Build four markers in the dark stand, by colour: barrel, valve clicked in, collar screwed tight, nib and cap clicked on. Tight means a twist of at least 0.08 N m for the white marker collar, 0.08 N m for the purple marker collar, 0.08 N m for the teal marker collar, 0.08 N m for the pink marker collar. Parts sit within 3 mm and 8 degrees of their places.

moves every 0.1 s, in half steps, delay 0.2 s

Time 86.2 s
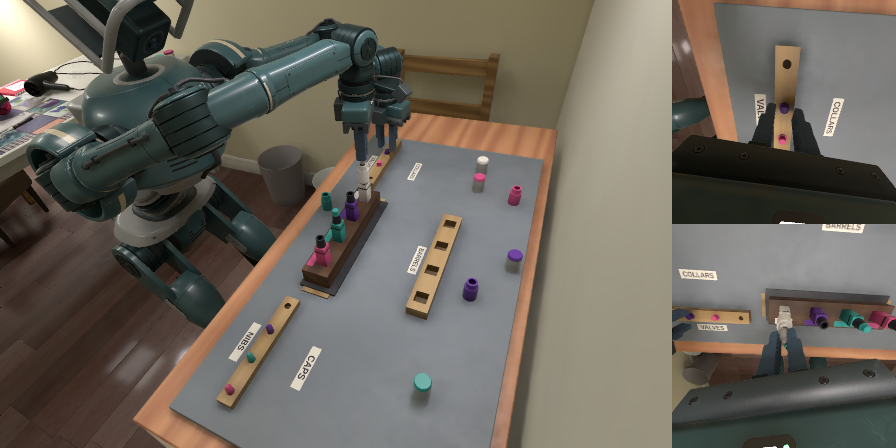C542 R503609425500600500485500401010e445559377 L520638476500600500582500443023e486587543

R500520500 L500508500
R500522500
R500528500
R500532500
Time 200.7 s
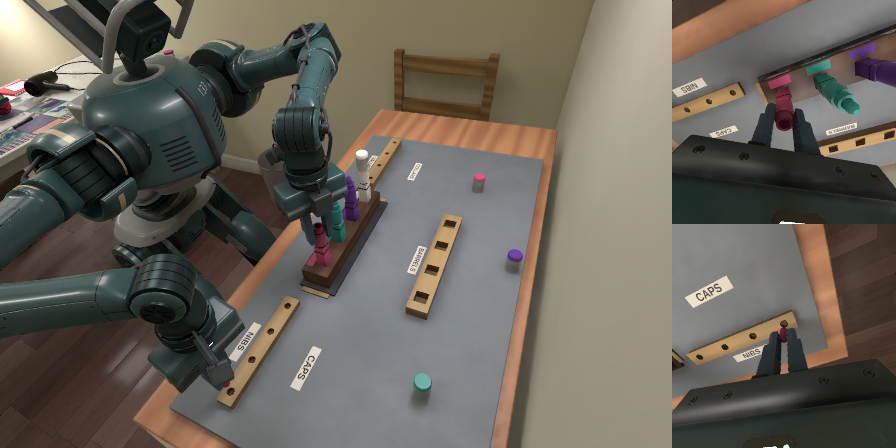C542 R446632321500600500443500418010e371577316 L482620378500600500594500534024e484564454

L503500501500612500500e505514497
L503500501502612499500
L500500500502612499500e500510496
L502500499502612499500
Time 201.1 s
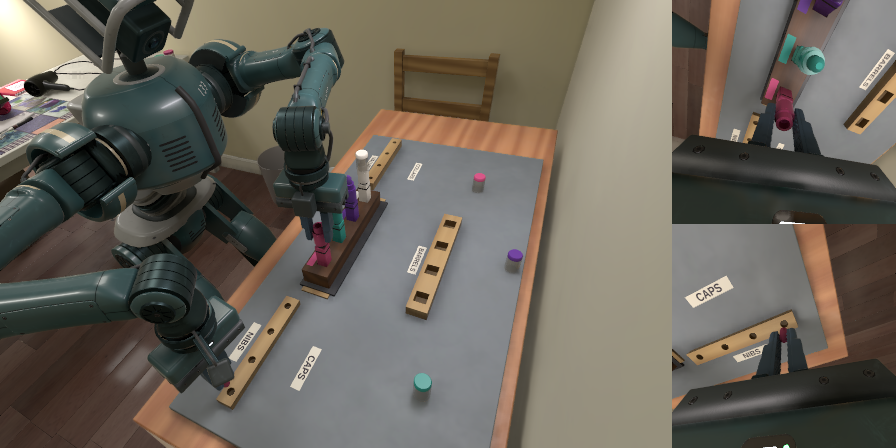C542 R446632321500600500443500418010e371577316 L482620379500600500589500455024e485567454

L502500499500614500500e502508499
L502500499500614500500
L502500499499612498500
L502500499499614498500e502508499
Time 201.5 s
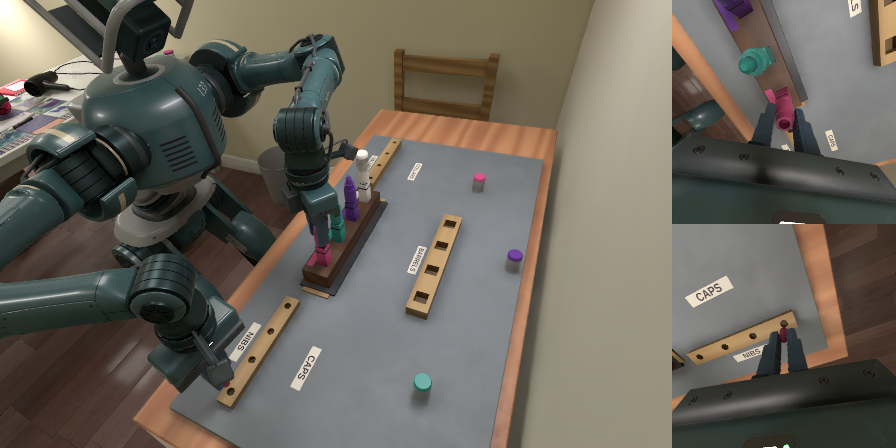C542 R446632321500600500443500418010e371577316 L482620379499600501537501407024e485569453

L502500499498612501500
L502500499498612501500e502504499
L502500499498612501500
L500500500499614498500
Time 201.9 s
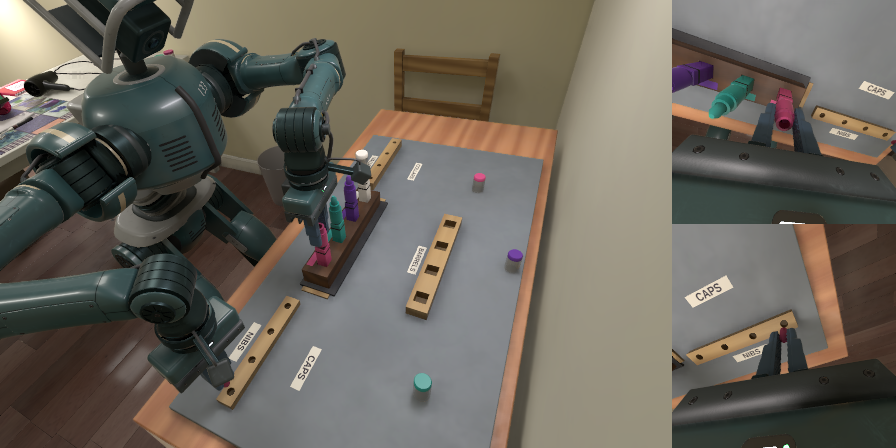C542 R446632321500600500443500418010e371577316 L482620379499600501449500414024e486571453

L500502500499606498500e502504504
L502502499500568500500
L502500499500526500500
hold
